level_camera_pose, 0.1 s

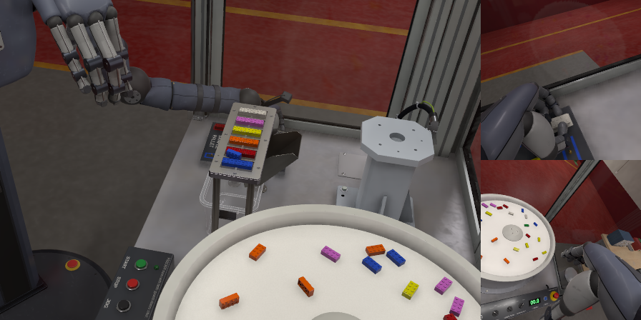R -154 339 587, 0 100 0, 68 0 -73, 96, tips 15 -12 123, 21 106 124, 4 106 125, -13 107 122, -28 104 102. L 182 982 1361, 44 90 -6, -17 2 -98, 4, tips 18 -33 107, 18 -59 108, 7 -44 64, -10 -43 57, -22 -41 52. Base. Camera 1721, 4 62 78, 100 -6 0
R462585397500600500568500427096t500500500i500500500m500500500r500500500l500500500 L545745590544590494483502402004t500500500i500500500m500500500r500500500l500500500 B500500500

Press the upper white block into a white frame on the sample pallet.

L545747590543590494483501402000t500493497i501507497m500499499r500500499
